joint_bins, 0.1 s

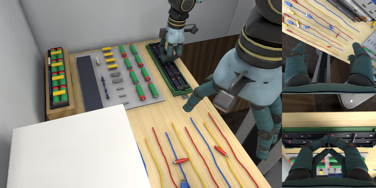R joints -55 8 31 120 30 -68 -82, 146 -425 48, 9 -5 -99, 50 87 0, 0, tips 19 -6 130, 19 6 130, -19 6 131, -19 -6 131. L joints 79 -2 -87 71 -101 89 -18, 457 -84 268, 0 0 -100, 0 -100 0, 112, tips 19 66 131, 19 -66 131, -19 -66 131, -19 66 131. Torso joints 862. Base. Camera 716 -43 561, -51 -46 -73, -68 73 0

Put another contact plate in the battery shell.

128 128 128 128 128 129 128 0 128 128 128 128 128 128 128 128 128 128 128 128 128 128 128 128 128 128 128 255 128 128 128 128 128 128 128 128 128 128 128 128 128 128 128 128
